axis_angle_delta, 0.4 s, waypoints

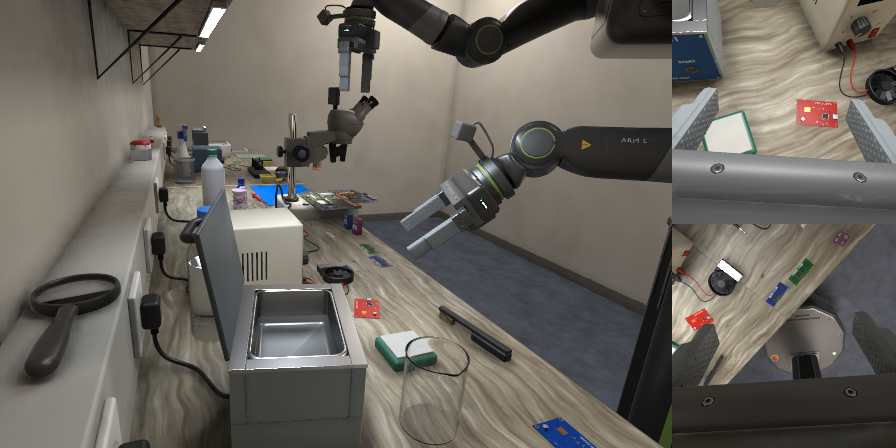R 596 69 1148, 0 0 -100, 0 -100 0, 110. L 363 371 928, 71 25 -66, 36 -93 4, 105. Camera 223 974 1124, 39 -87 -29, -91 -42 4

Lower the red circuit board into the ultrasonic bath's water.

right position: 0.0 0.0 0.0; rotation: 0.64 -0.76 0.14 0.1
left position: 6.2 -5.3 -10.4; rotation: 0.08 0.99 0.08 5.8; gripper: 10.2
